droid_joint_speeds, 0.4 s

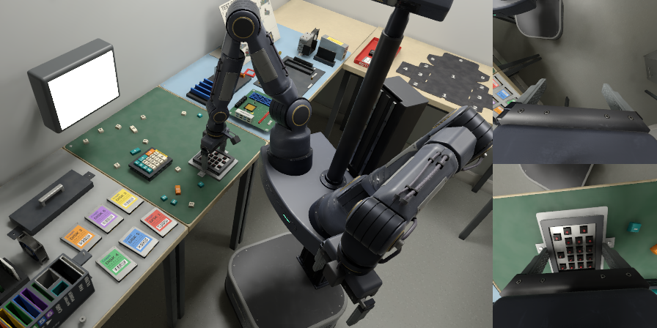R joints -4 29 -34 137 -16 10 47, 277 -304 31, 0 0 -100, 84 54 0, 100. L joints 16 -5 -3 92 -19 87 -19, 327 412 357, 0 0 -100, 0 100 0, 110. Torso joints 549. Base. Camera 708 623 1054, -37 -60 -71, -90 42 11

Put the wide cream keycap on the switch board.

[-0.01, -0.01, 0.00, 0.00, 0.00, 0.01, 0.00, 0.00, 0.00, 0.00, 0.00, 0.00, 0.00, 0.00, 0.00, 0.00, 0.001, 0.000, 0.000, 0.000]
